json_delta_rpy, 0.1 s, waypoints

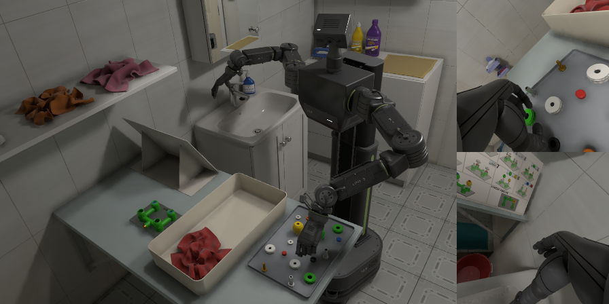R 273 -536 207, 0 0 -100, 90 -43 0, 81, tips 13 -10 103, 18 89 104, 3 90 105, -11 90 102, -24 88 86. L 581 396 63, 1 0 -100, -96 -28 -1, 16, tips 14 -19 91, 14 -59 91, 5 -36 62, -9 -34 55, -18 -33 50. Base. Camera 1163 1012 1038, -41 -73 -55, -83 55 -11

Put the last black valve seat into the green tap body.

{"right": {"position": {"x": 0.3, "y": -0.2, "z": -0.2}}, "left": {"position": {"x": -26.3, "y": 7.7, "z": -34.8}, "rotation": {"roll": -0.1, "pitch": 0.4, "yaw": -2.7}, "thumb": {"thumb_x": -0.1, "thumb_y": 0.2, "thumb_z": 0.0}, "index": {"index_x": -0.9, "index_y": -0.3, "index_z": -0.1}, "middle": {"middle_x": 0.0, "middle_y": -0.1, "middle_z": -1.4}, "ring": {"ring_x": 0.0, "ring_y": 0.1, "ring_z": 0.0}, "little": {"little_x": 0.2, "little_y": 0.0, "little_z": 0.1}}, "base": {"forward": -0.2, "left": -0.1, "turn_left": 0.0}}
